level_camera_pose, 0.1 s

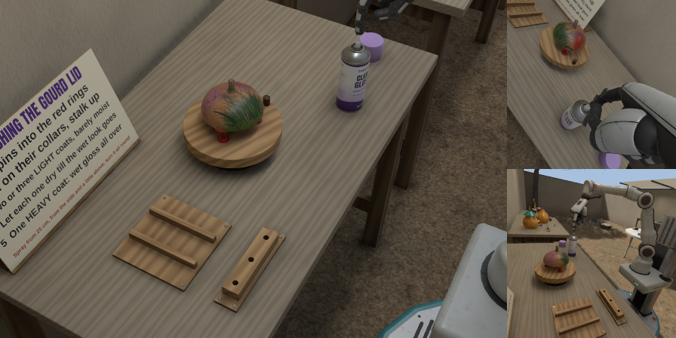R 321 878 1231, 26 96 -6, -95 26 17, 0, tips 46 111 134, 41 156 172, 8 57 91, -14 53 84, -31 53 77. Base. Camera 1920, 0 74 67, 100 0 0
R580720558526596494405526517000t500500500i500500500m500500500r500500500l500500500 B500500500

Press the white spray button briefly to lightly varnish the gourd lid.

R581723558
